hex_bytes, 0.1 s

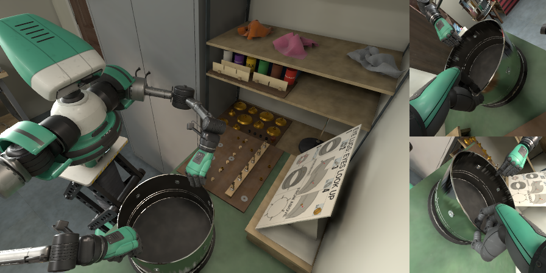R -217 693 251, 11 99 -10, 65 0 76, 0, tips 18 37 105, 22 50 107, 6 44 72, -10 40 65, -21 39 58. L -23 675 484, 13 99 -11, 66 0 75, 0, tips 16 -42 124, 16 -54 126, 6 -44 72, -10 -40 64, -21 -39 58. Base. Camera 833, 0 68 73, 100 0 0

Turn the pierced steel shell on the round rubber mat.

800800800800800800FFF8008008008008008008008047EF8017FF7EA80A8017EA800800800800800800FF38008008008008008008007FF7EA8008007EA800800800800800800
